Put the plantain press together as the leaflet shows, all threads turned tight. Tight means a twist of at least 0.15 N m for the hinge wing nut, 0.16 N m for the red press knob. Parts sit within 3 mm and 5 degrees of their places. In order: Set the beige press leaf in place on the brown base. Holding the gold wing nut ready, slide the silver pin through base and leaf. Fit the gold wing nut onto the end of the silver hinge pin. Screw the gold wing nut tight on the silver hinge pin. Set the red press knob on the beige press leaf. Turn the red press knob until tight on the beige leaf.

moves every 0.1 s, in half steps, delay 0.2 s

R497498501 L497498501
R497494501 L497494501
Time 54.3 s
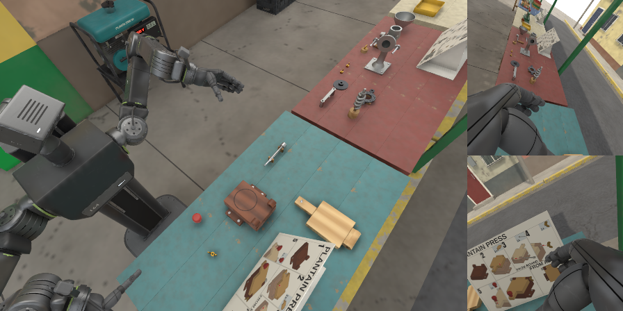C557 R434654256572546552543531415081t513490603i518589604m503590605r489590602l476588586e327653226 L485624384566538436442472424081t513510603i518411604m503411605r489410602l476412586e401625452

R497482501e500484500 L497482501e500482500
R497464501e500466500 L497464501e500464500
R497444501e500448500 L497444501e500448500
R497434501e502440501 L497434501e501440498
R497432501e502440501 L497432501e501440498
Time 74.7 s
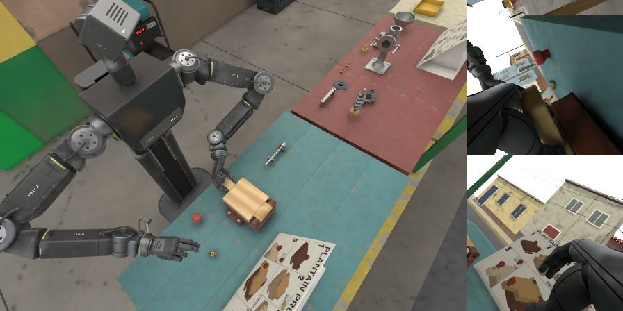C557 R448692289566574492574433491039t513514604i520565605m505565605r491534556l482533550e334645291 L474717352566535434570501571035t514486605i521439606m506439606r491464547l482465543e510670447

Rt499492501i500503500m500503501r500500501l500500501 Lt499509499i500491499m499491499r500501503
Rm500503501 Lt499508499i499493500r500502506l500502505
Ll500501503
Lr500500503
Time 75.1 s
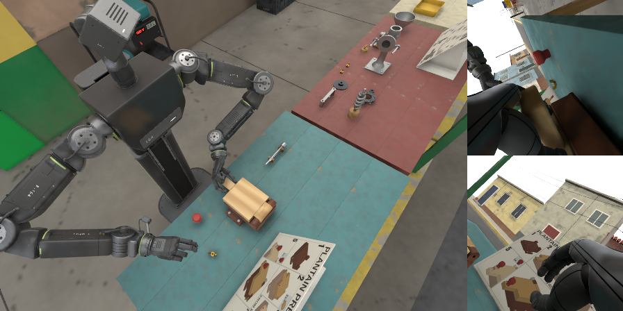C557 R448692289566574492574433491025t513523603i519560605m505560604r492534555l482533549e334645291 L474717352566535434570501571050t513493604i521431605m506431606r491465550l482466545e510671447

Lt499500500r500500502l501500501
R503502499494506504500 L501488503t500495501i500501500m500502500r500500502l501500502
R507508495485516513500 L501470503t501487500i500505499m500505499r500500501l501500501
R511516490478524523500 L502452501t501479498i499509499m500509498r500500498l500499498
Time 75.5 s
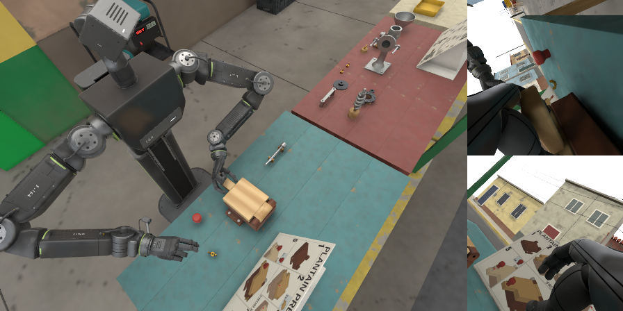C557 R448692289566574492574433491036t512515604i520563605m505564605r492534555l482533550e334645291 L474717352566535434570501571054t512496604i520429606m505429605r492466554l482467548e510671447

R514526489472528535500 L502436501493502505500t500501500i500499500m500499500r500500501l500500501
R515534487466530548500 L502422501481506515500
R516542490466526561500 L502418501466508530500m500494501r500500502l500500501
R514546494470518572500 L501424503451512541500l500500501
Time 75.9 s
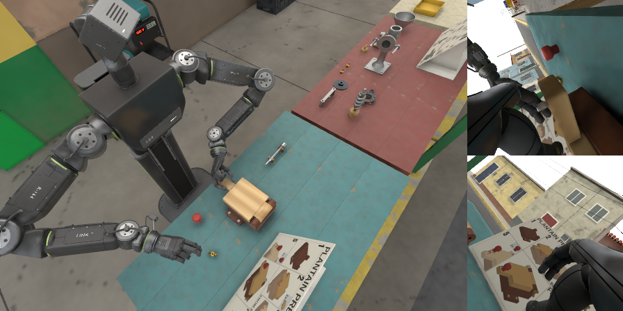C557 R450695285553581473581443488036t512515604i520563605m505564605r492534555l482533550e338647289 L475708352565535432571505570043t513488604i520432605m505432605r492466555l482467549e511667448

R512548499475504579500 L501434503443514548500
R510544503483492581500e593502469 L502444505440516551500
R509542504492480581500 L504450506440516551500
R508540506498470577500 L505454509439518553500e487516518
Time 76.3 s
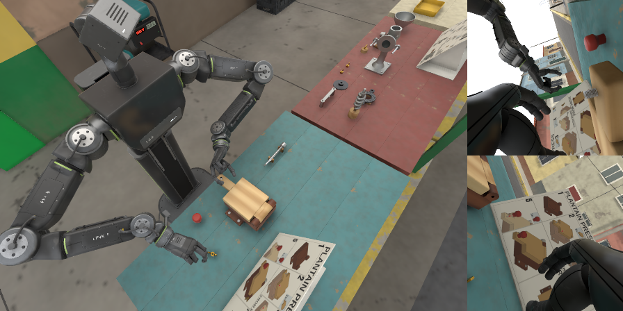C557 R451703284517589458596476488036t512515604i520563605m505564605r492534555l482533550e351651284 L475697352553529420569540560050t513492604i520430605m505429605r492466555l482467550e509667458

R509536509506460570500 L509456513439520553500
R508532511513452564500 L514456518441524554500
R510530511520444556500 L530462530444524555500
R509526513526440548500 L553472548448524557500
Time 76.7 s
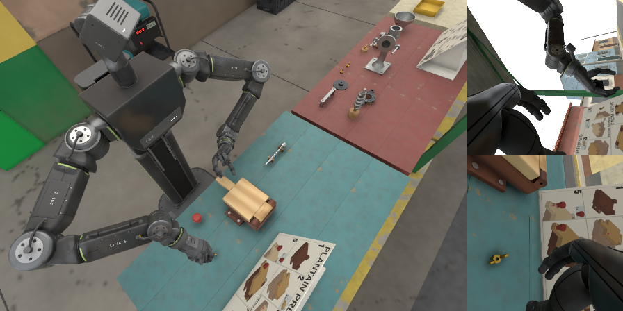C557 R451709284491590458599512504036t512515604i520563605m505564605r492534555l482533550e361650282 L476690352541516410559570540050t513492604i520430605m505429605r492466556l482467550e507669461

R509526513529436536500 L575490565463518558500e497482530
R511522514533432527500 L591512577483508554500e494468548
R511522514534430517500 L599532581504494551500
R513520515537428507500 L600548584519480547500
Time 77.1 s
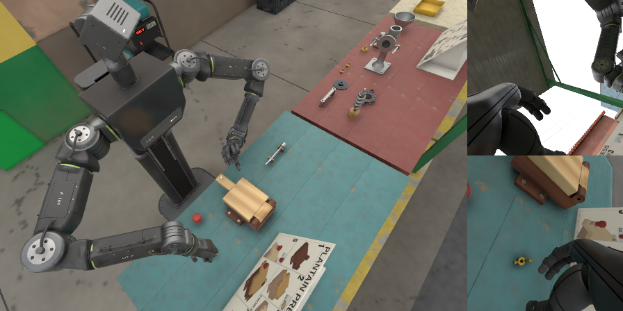C557 R453715286479592467584534542036t512515604i520563605m505564605r492534555l482533550e372648280 L486686361526504404533593513050t513492604i520430605m505429605r492466556l482467550e507667465

R511520514539430497500 L596560586527470544500
R511520514541430489500 L590566590531462542500
R512520512543432485500 L584570594530456539500
R513520511544432483500 L578572596531452537500
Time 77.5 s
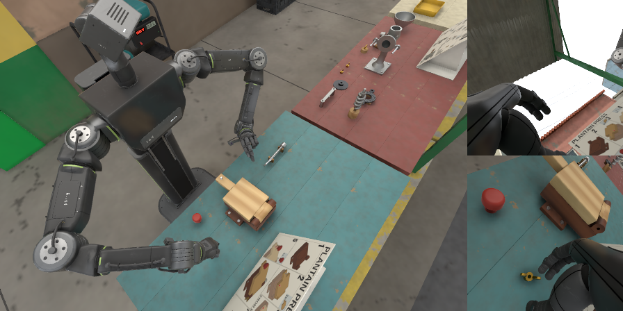C557 R455718288486596478563526573036t512515604i520563605m505564605r492534555l482533550e376650280 L500693372533520408510596525050t513492604i520430605m505429605r492466556l482467550e504662474

R511516510536444484500 L575574598529450536500
R507510508523462489500 L572574599529448536500
L568574602527446535500
R499500502 L568574602529446536500
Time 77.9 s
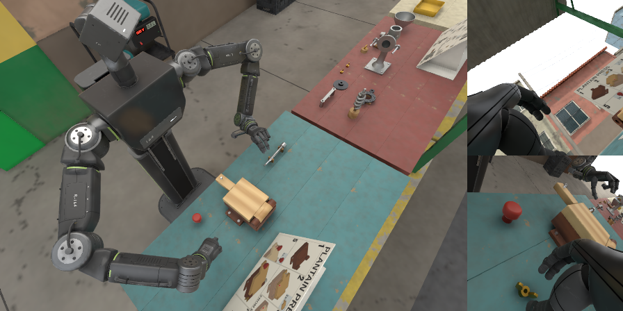C557 R458721291499600498533502594036t512515604i520563605m505564605r492534555l482533550e383657283 L515707389549545425479589540050t513492604i520430605m505429605r492466556l482467550e499657485

L556562587524454529500
L537542558517470519500
hold
hold
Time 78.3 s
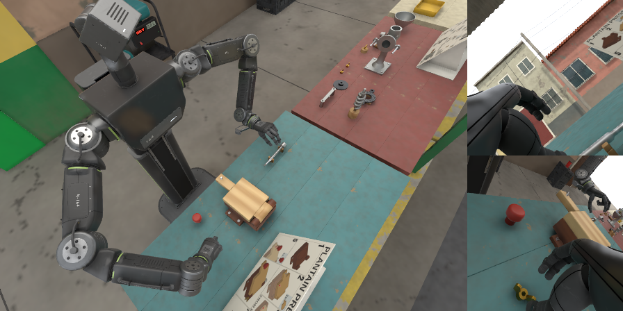C557 R458721291500600500530500595036t512515604i520563605m505564605r492534555l482533550e384658283 L524716402556561444457579542050t513492604i520430605m505429605r492466556l482467550e497655488

hold
hold
R497498501
hold
L498500499
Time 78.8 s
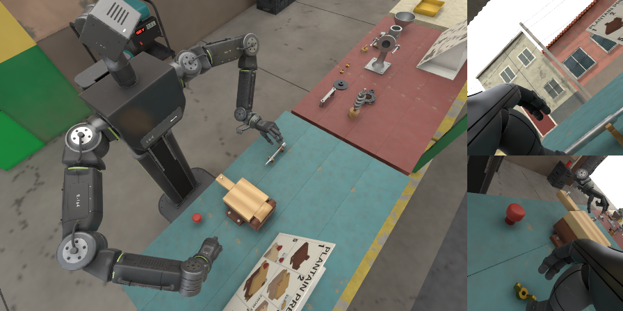C557 R458721291500600500530500595036t512515604i520563605m505564605r492534555l482533550e384658283 L525718405557564448453577543050t513492604i520430605m505429605r492466556l482467550e497654488

R496500498
L496500498
hold
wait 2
R496520503t500503500i500498500m500497500
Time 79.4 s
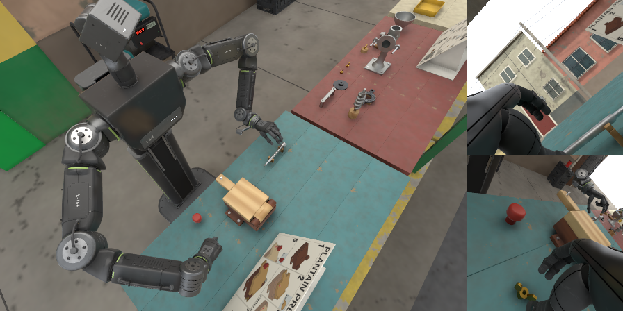C557 R458721291500600500530500595036t512515604i520563605m505564605r492534555l482533550e384658283 L525719404557564448453577543050t513492604i520430605m505429605r492466556l482467550e497654488

R498538504t500505500i500496500m500495500
R498548504502500501500m500495500e516518508
R498544504t500501500i500501500m500499500
R497536501t501511498i500496499m500495498r500500499l500500499
R497532501t500501500i500499500m500499500r500501500l501500500
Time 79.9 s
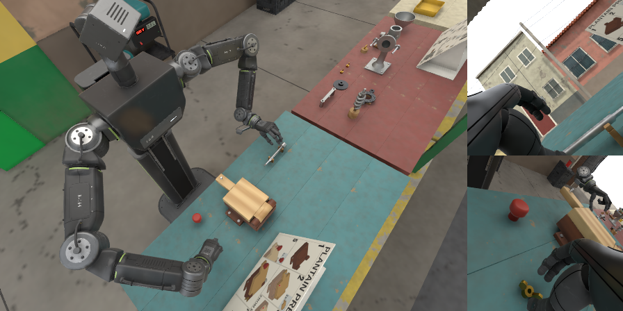C557 R458726291500600500530500595029t512519604i520560605m505559605r492534555l482533550e385660283 L525719404557564448453577543050t513492604i520430605m505429605r492466556l482467550e497654488

Rt501507499i500497500m500496499r500500499
Rt500496501i500500501m500502501r500500501l500500501
R497502501
hold
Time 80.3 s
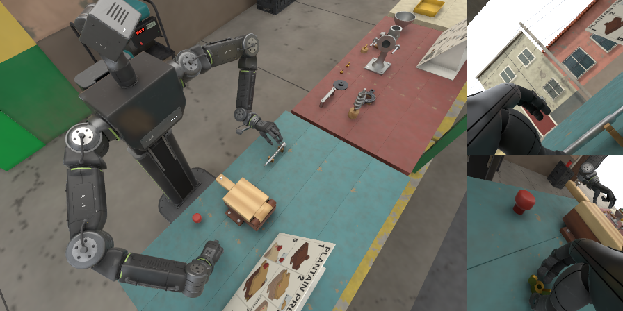C557 R458731291500600501530500595020t513525604i520558605m505556605r492534555l483533550e386662284 L525719404557564448453577543050t513492604i520430605m505429605r492466556l482467550e497654488

R497500501
hold
Rt500505500i500495500m500495500
hold
Rt500505500i500494500m500495500
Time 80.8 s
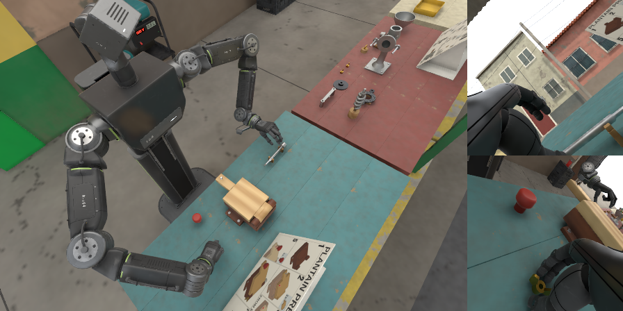C557 R457732291500600500530500595024t513521605i520558606m505558605r492534556l482533550e386662284 L525719404557564448453577543050t513492604i520430605m505429605r492466556l482467550e497654488

Rt500505500i500494500m500495500
Rt500505500i500494500m500495500
Rt500505500i500494500m500495500
Rt500506500i500494500m500494500
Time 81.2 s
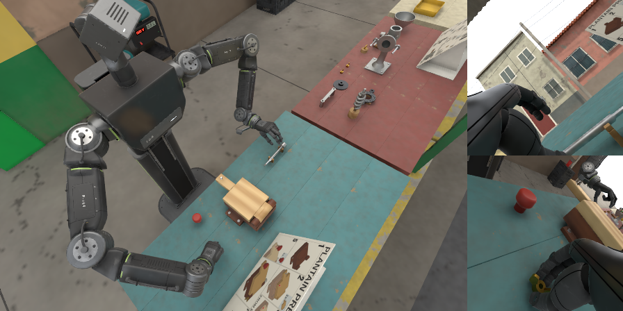C557 R457732291500600500530500595013t513526605i520551606m505552605r492534556l482533550e386662284 L525719404557564448453577543050t513492604i520430605m505429605r492466556l482467550e497654488

Rt500504499i500498499m500499499
Rt500509497i499496498m500497498r500500498l501500499
Rt501512495i499496497m499496497l501500498
R499498502t501512496r500500497
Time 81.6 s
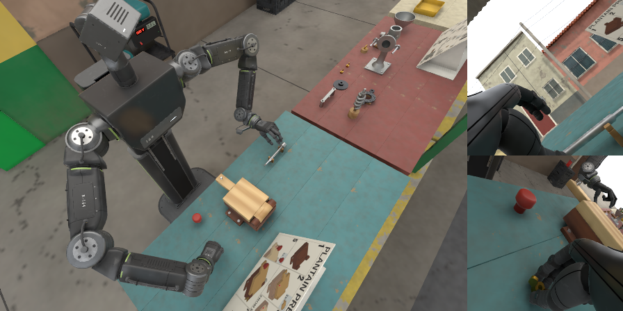C557 R457732291500600500530500595009t513527605i520548606m506549605r492534556l482533550e386662284 L525719404557564448453577543050t513492604i520430605m505429605r492466556l482467550e497654488

R499492502i499495499m500495498l501500498
R499482502i499494499r500500498l501500498
R497474501m500494498r500500498
R497466501r500500498l500500498
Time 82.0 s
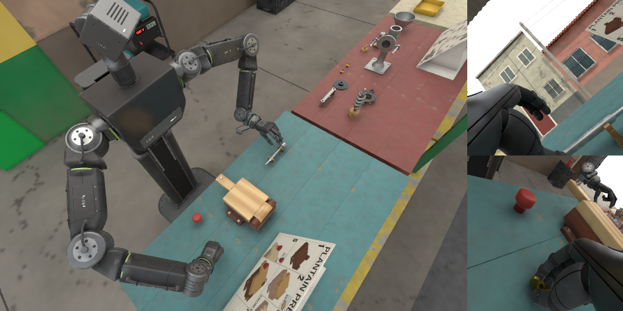C557 R458731291500600500530500595008t513529604i520548606m505549605r492534553l483533548e386662284 L525719404557564448453577543050t513492604i520430605m505429605r492466556l482467550e497654488

R497456501
R498444499r500500498l500500498
R498432499
R498438499r500500498l500500498
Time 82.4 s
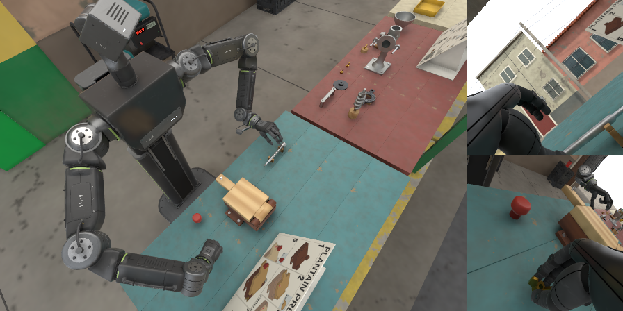C557 R458726291500600500530500595007t512529604i521547606m505549606r492534551l482533546e385660284 L525719404557564448453577543050t513492604i520430605m505429605r492466556l482467550e497654488

R497456501
R497478501
Rt502510497r500501499l500501499
hold
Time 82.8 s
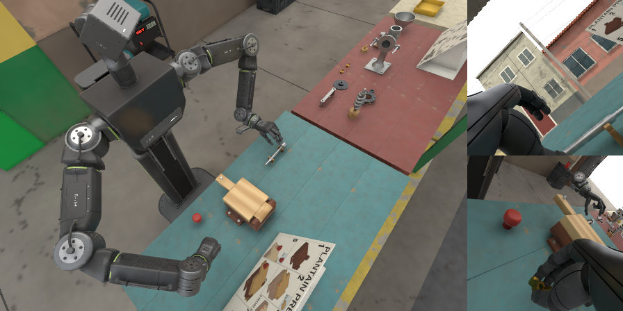C557 R457717291500600500530500595007t512529604i521547606m505549606r492533549l482533544e383656282 L525719404557564448453577543050t513492604i520430605m505429605r492466556l482467550e497654488

hold
R510500503515516505500e514502502
R520500505532532511500r499501499l500501499
R530500508545546517500
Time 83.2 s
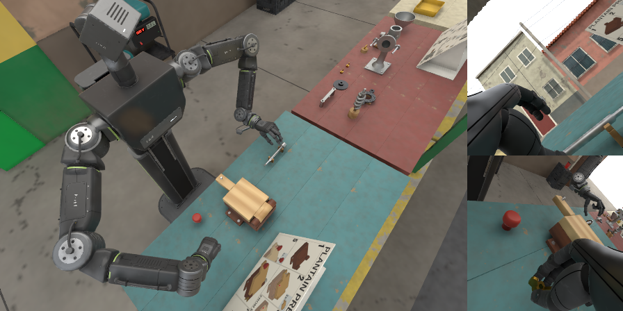C557 R458717291500600500530500595007t512529604i521547606m505549606r492534548l482534543e383656282 L525719404557564448453577543050t513492604i520430605m505429605r492466556l482467550e497654488

R534500508552552521500
R534500508552554521500
R531502509553554519500
R531502509553554519500
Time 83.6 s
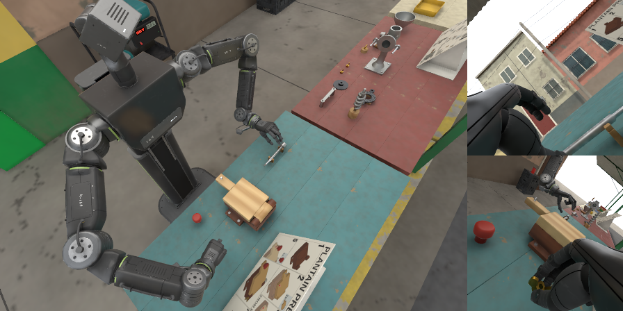C557 R462717293493597525552482583007t512529604i521547606m505549606r491535547l482535542e387659283 L525719404557564448453577543050t513492604i520430605m505429605r492466556l482467550e497654488

R529504509553554519500t503510497i498494497r500501500
R529504509553554519500
R531504510553554519500
R531504510553554519500
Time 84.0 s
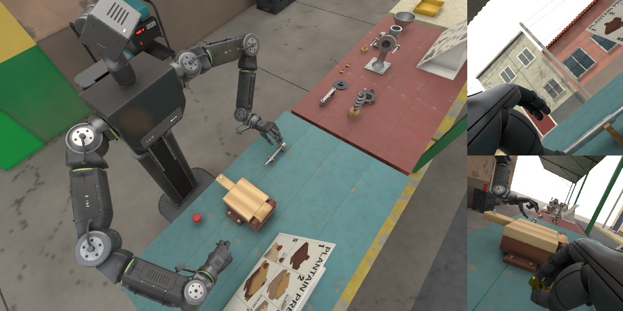C557 R467717295495585553576469557007t513528604i520547605m505549606r491536547l482535542e390665286 L525719404557564448453577543050t513492604i520430605m505429605r492466556l482467550e497654488

R528504511553554519500e483552521
R527504513553554519500e474562525
R527504513555554520500e468570534
R527504513555554520500e464572538
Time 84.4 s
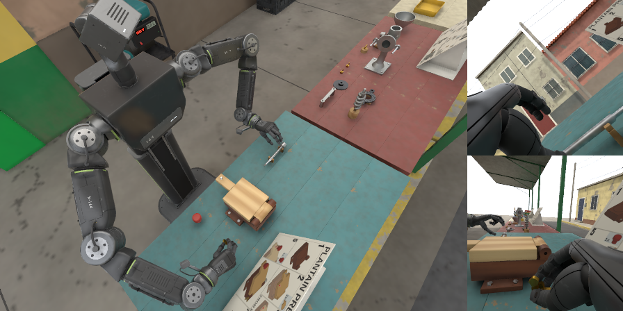C557 R473717297506566575591466522007t514528604i520548605m505548605r491536547l482535542e389671288 L525719404557564448453577543050t513492604i520430605m505429605r492466556l482467550e497654488

R527504513555554520500e462570542
R526504515552554521500t501510497e458564542
R526504515553554519500e459556540
R525504517553554519500e459552540
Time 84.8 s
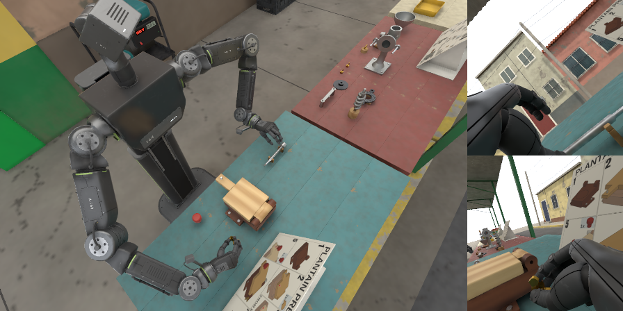C557 R478717300523543587596476486007t514528604i520548605m505548605r491536547l482535542e384682294 L525719404557564448453577543050t513492604i520430605m505429605r492466556l482467550e497654488

R525504517553554519500e461546539
R525504517553554519500
R526502519553554519500
R526502519553554519500e471524524
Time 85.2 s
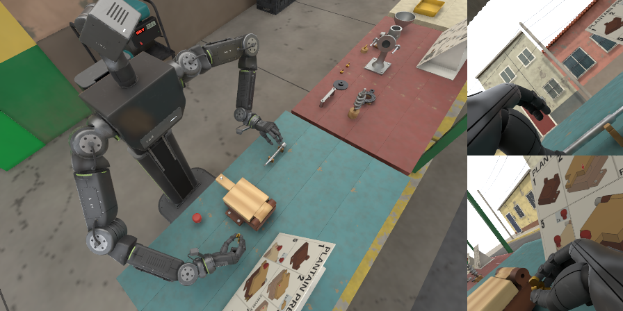C557 R483717302545521587589495455007t513528604i520547605m505548605r491536547l482535542e377690300 L525719404557564448453577543050t513492604i520430605m505429605r492466556l482467550e497654488

R524502520550552520500e477514516
R517500515538538514500e485508508
hold
R503498504508510502500
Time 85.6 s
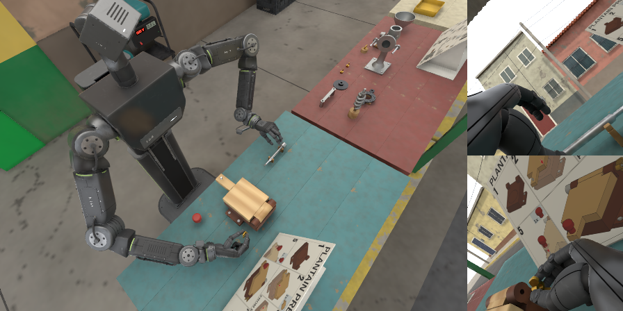C557 R489717305569503572570523432007t513528604i520547605m505548605r491536547l482535542e371694304 L525719404557564448453577543050t513492604i520430605m505429605r492466556l482467550e497654488

hold
hold
hold
hold
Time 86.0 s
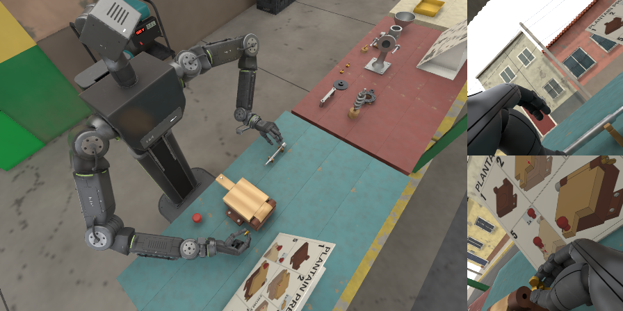C557 R490717305572502569567526430007t513528604i520547605m505548605r491536547l482535542e371694304 L525719404557564448453577543050t513492604i520430605m505429605r492466556l482467550e497655488

L506518496t500494500i500505500m500505500e510512483
L512536493t500488500i500511500m500511500e517524470
Rt500510497i499494498m500494497 L517544488502498501500t500487500i500512500m500512500
L518540486t500498500i500501500m500501500
L515530487t501489498i499505499m500505499r500500499l501500499
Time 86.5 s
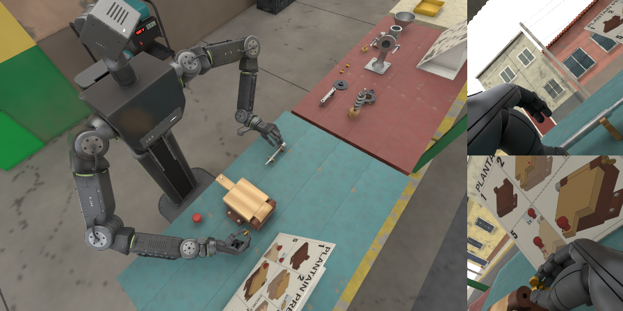C557 R490717305572502569567526430007t513528604i520547605m505548605r491536547l482535542e371694304 L526722404557564448453577543036t513485605i520437606m505436605r492466556l482467550e498656486

L511524487t500498500i500503500m500504500r500501500l501500500
L506516492500500500500t500497500m500504500
Lt500496499i500503499m500502499r500500499
Lt501483495i499509498m500507498r500500498l500500498
